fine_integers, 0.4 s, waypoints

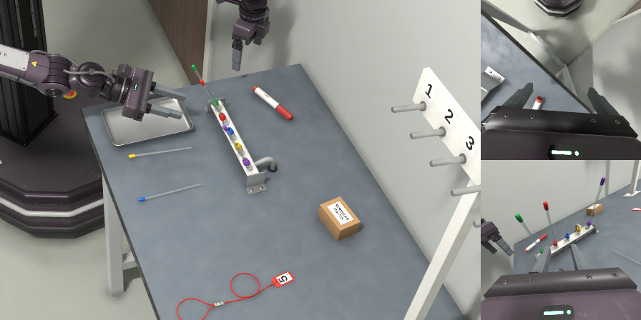R 583 -237 112, 88 41 -25, 37 -91 -21, 40. L 609 68 63, 0 0 -100, 0 100 0, 110. Camera 1219 -1392 1409, -25 62 -74, 88 46 9
58347,-23709,11153,-21953,-2463,-16222,4000,60899,6791,6342,4,-31395,-35,11000

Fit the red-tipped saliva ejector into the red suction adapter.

56140,-26128,12613,-21925,-2486,-16214,4000,60946,6861,6313,24,-31385,-29,11000
